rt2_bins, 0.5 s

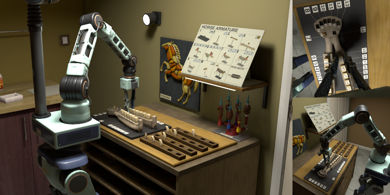R 479 217 100, 1 -1 -100, 99 15 0, 26. Base. Camera -711 -1538 767, 57 77 -27, 80 -60 1

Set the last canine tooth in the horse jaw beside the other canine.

0 116 94 157 128 128 145 213 128 128 128
